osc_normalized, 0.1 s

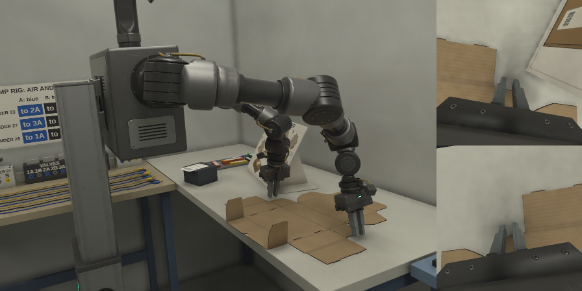R 604 -284 21, 1 -21 -98, -99 -14 2, 14. L 576 147 22, -2 21 -98, 100 0 -2, 14. Base. Camera -185 -1114 540, 39 90 -21, 91 -41 -7

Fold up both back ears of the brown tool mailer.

[0.002, 0.001, -0.006, 0.000, 0.000, 0.000, 0.74, 0.006, -0.001, -0.006, 0.000, 0.000, 0.000, 0.75, 0.000, 0.000, 0.000]
